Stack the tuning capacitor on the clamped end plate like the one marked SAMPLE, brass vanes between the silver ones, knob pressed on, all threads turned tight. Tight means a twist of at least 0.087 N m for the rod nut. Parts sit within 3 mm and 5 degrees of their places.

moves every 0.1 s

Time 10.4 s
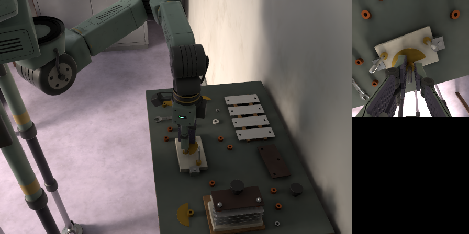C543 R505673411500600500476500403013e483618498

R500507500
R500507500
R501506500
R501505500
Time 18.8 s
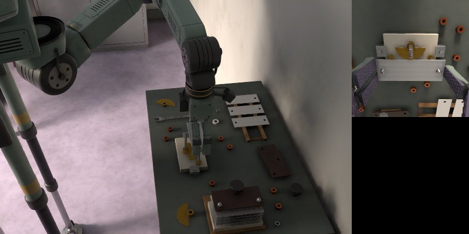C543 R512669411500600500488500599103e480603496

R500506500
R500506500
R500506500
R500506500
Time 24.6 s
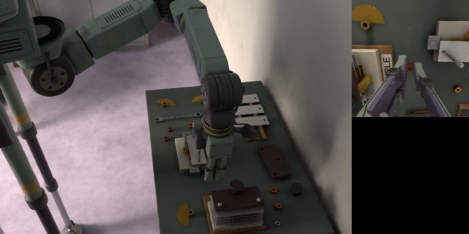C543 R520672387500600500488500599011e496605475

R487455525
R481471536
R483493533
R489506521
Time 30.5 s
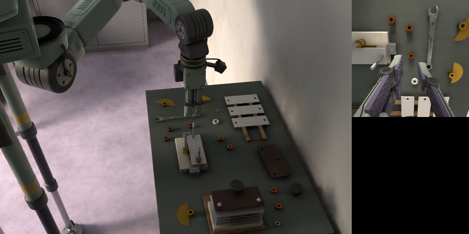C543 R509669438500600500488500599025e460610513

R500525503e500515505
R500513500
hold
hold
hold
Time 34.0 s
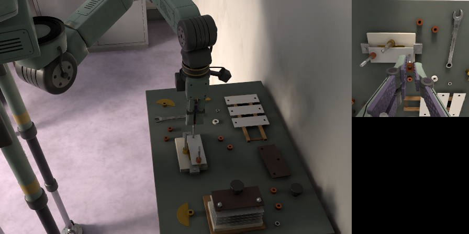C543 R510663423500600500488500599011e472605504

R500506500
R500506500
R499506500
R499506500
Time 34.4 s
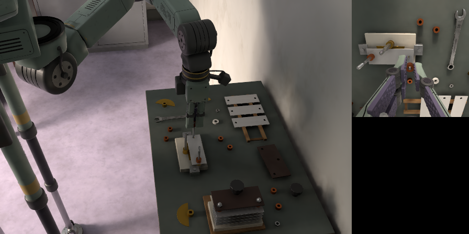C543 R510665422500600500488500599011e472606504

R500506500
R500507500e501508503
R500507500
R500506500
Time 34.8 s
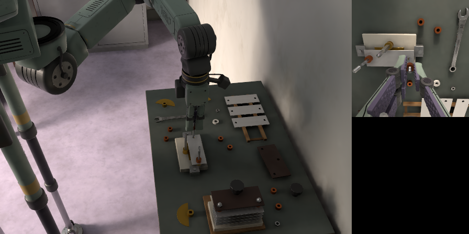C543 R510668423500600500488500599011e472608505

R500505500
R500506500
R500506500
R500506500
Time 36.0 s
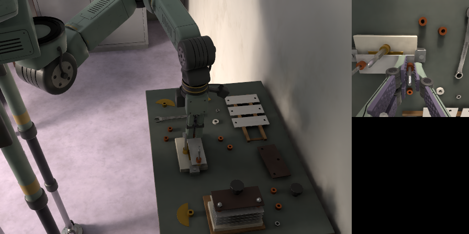C543 R510675423500600500488500599011e473611505

R500505500
hold
hold
R500500500500500500510
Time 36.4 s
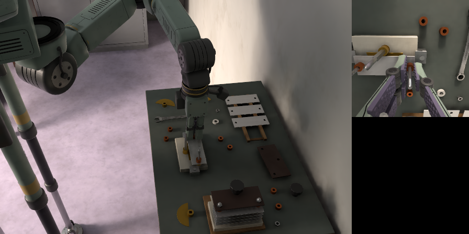C543 R510677422500600500488500599011e474612505

hold
hold
hold
hold
hold
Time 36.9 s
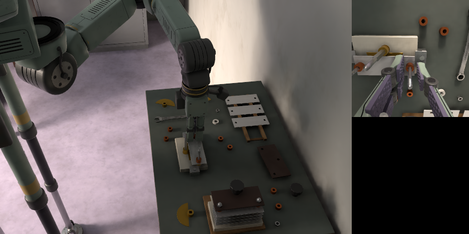C543 R510677422500600500488500599021e474612505

R500485500
R499468501
R497451506
R493448514500500500505
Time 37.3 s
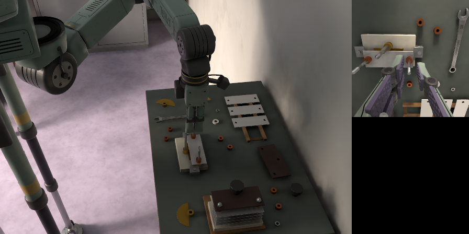C543 R510665423500600500488500599021e471606505

R485469532
R477500548e453514535
R472521558e442528541
R472527557
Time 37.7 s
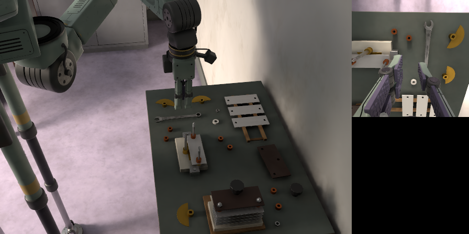C543 R501661440501600500488501599026e454609517

R473528554
R476525548
R482522537
R488516524
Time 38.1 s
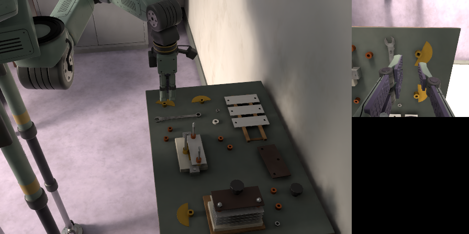C543 R492671459501600499488501599026e430619525

R494510512
R498503504
R500500500500500500500
hold
R500501500
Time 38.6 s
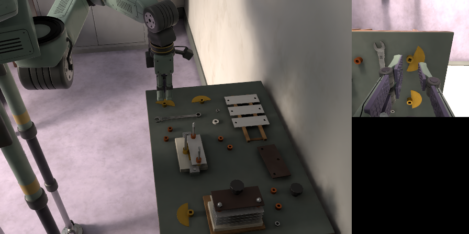C543 R490673462500600500488500599026e426621526

R500510500
R500519499
R499521498
R499517499500500500483
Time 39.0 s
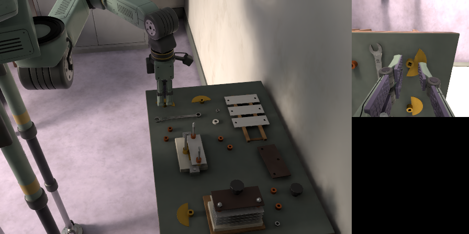C543 R490679462500600500488500599026e426624526

R500511500
hold
R500501500e501505500
hold
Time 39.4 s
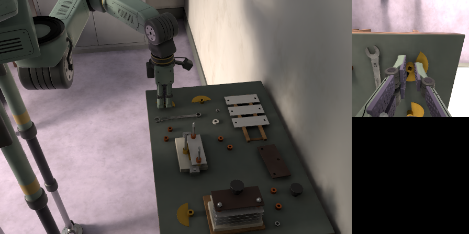C543 R490682462500600500488500599013e426626526

hold
hold
R500488499500501500506
R501475496500503500500
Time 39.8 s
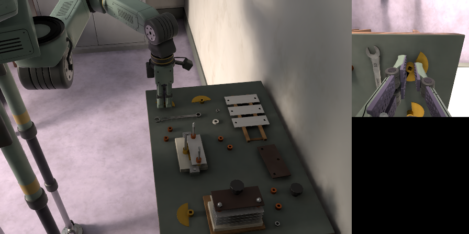C543 R490681462500600500488500599013e426626526

R505463485500509500500
R508461473500517500500
R512467459500526501500
R514476449500533501500
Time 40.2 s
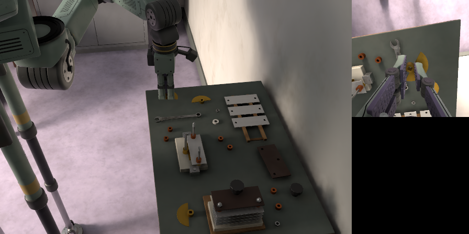C543 R493666452500600500511500599013e439617523

R516483444500536500500
R516485444500537500500
R516485444499536500500e562495464
R515486447499534500500e555498463
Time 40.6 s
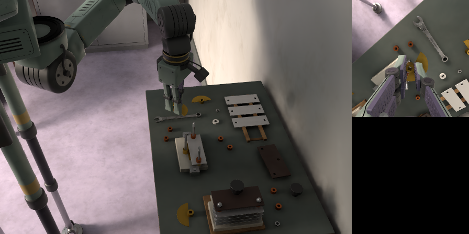C543 R500659429499600501558500581013e466612511

R513490453499530499500
R510495461499525499500
R507502472499518500500
R505508483500511500500
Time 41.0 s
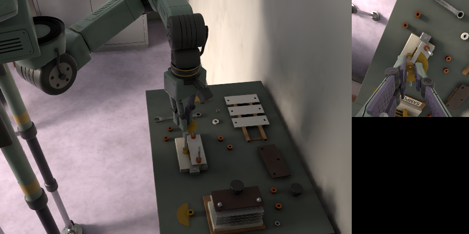C543 R504657413499600500583501555013e481612499

R503508493500505499500
R500505498
hold
hold
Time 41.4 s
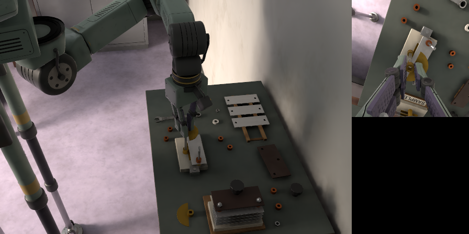C543 R505659411500600500586500551013e483613497

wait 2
R500501500500499500500
R500503500
R500505501
R500506501
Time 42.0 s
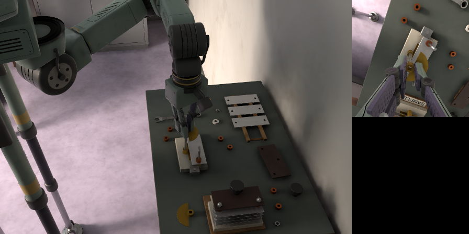C543 R505660411500600500585500552013e483614497

R500506500
R500506500
R500506500
R500506500
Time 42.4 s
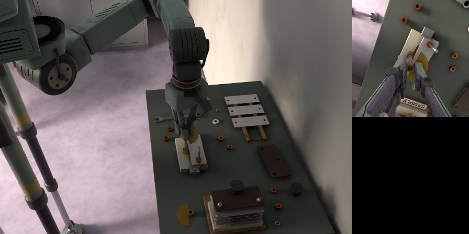C543 R505663411500600500585500552013e483615498

R500506500
R500506500
R500506500
R500506500
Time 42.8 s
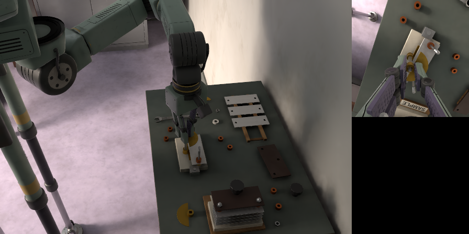C543 R505665411500600500585500552013e483616498

R500506500
R500505500
R500505500
R500506500
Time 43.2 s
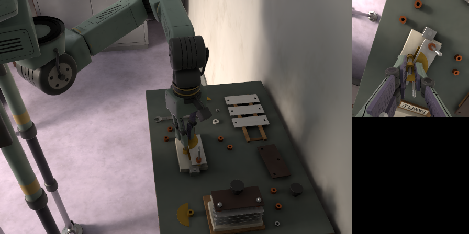C543 R505668411500600500585500552013e483617498

R500506500
R500506500
R500506500
R500506500
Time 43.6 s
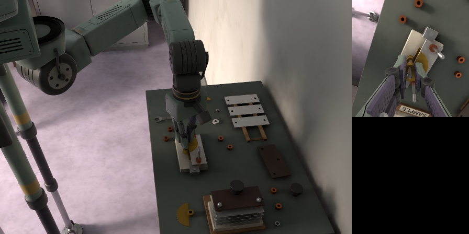C543 R505670411500600500585500552013e483618498

R500506500
R500506500
R500506500
R500505500
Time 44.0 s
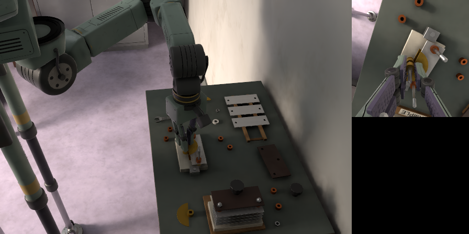C543 R505673411500600500585500552013e483619498

R500505500
R500506500
R499505500
hold
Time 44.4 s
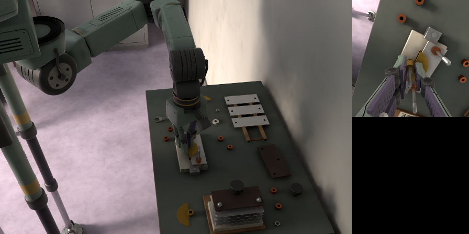C543 R505675411500600500585500552013e483620499

hold
R500500500
hold
R500500500500500501510
R500500500500500501509
hold
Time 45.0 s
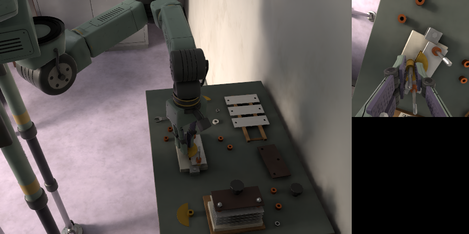C543 R505675411499600500585500552017e483621499

hold
hold
hold
R500485500
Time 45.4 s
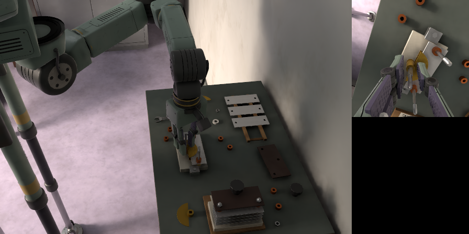C543 R505675411499600500585501552022e483621498

R501469501
R505452503500501499500e497481499
R512448507500503499540e494475499
R529468517500507500540e492483503
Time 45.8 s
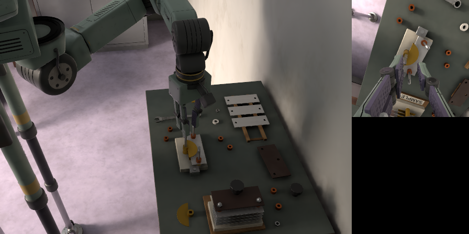C543 R508656413501600500587500550026e482613498

R545496527500512501540e489488507
R554518533500514501540e493503508
R557525534500515500540
R555528533500514499540
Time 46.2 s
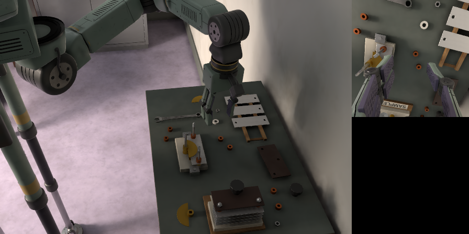C543 R529663426499600499595501532060e479613501

R554528532500514499540
R550527530501513499540
R544524526501512499540
R534520521501509498535
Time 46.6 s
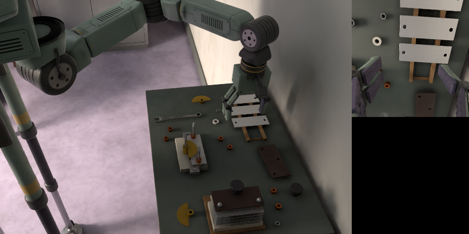C543 R548673438498600500599502515095e483621499

R524516514500506498500
R512509507
R504503502500501499500
R500501500
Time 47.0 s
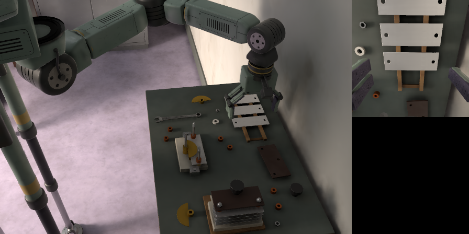C543 R553676441500600499599500511117e484623499

hold
hold
R500500500
R500501500
R501509500
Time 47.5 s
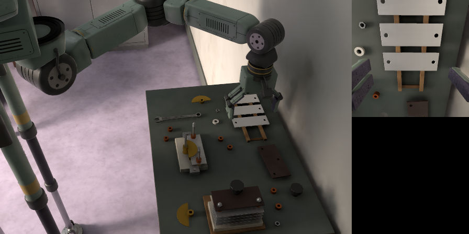C543 R553676441500600500599500511117e484623499

R501519501
R501522501
R500518501500500500482
R500510500
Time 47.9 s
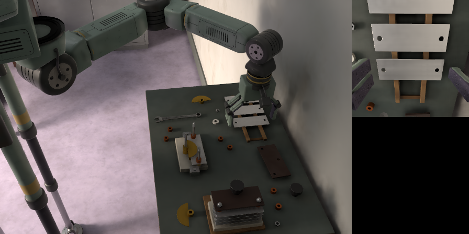C543 R553684441500600500599500511116e484627499

R500505500
hold
hold
hold
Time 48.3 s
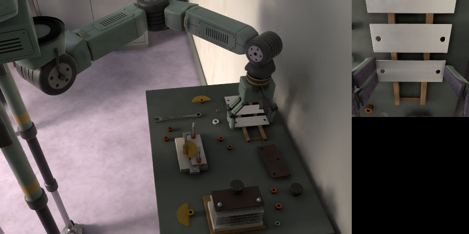C543 R553685441500600499599500511103e484627499

hold
hold
R498488498500503500500
R493475495500508500500
R482468488500519500500
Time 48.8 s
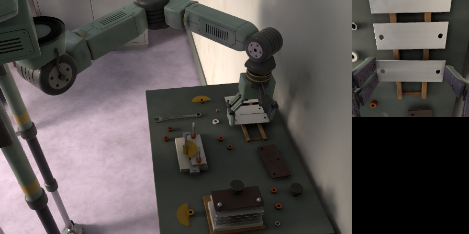C543 R552680440500600499600500506103e483625499

R471469480501531500500
R463476475501539500500
R460482472500543501500
R459486472499544501500
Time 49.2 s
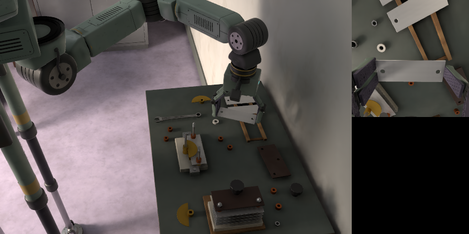C543 R538670431501600500590499457103e482620500

R460487472500544501500e502503499
R460487472500544501500e501490497
R460487472500543501500e502482493
R462490474500540501500
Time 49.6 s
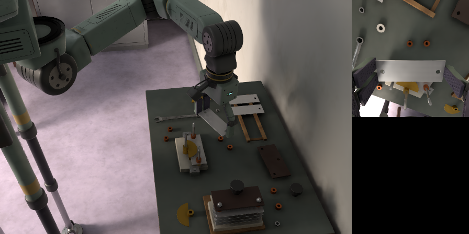C543 R522664419501600500549500413103e482616499

R468495478500534501500
R477503484500526501500
R486508490500516501500
R493508495
